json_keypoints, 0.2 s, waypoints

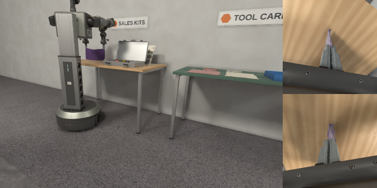R 588 -165 992, 0 0 -100, -99 13 0, 2. L 626 135 992, -1 -1 -100, 99 -13 -1, 2. Base. Camera -1816 -971 1007, 96 8 -28, 9 -100 4
{"right": {"points": [588.1, -164.9, 1111.6, 598.6, -166.1, 991.5, 576.6, -163.3, 991.6]}, "left": {"points": [626.8, 135.8, 1111.6, 636.6, 133.8, 991.5, 614.9, 136.5, 991.7]}, "base": [0.0, 0.0, 0.000]}

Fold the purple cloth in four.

{"right": {"points": [593.8, -167.2, 1123.3, 605.8, -169.3, 1003.2, 581.1, -164.7, 1003.3]}, "left": {"points": [649.8, 129.8, 1123.5, 659.6, 127.5, 1003.6, 639.9, 131.2, 1003.5]}, "base": [0.1, 0.0, 0.000]}
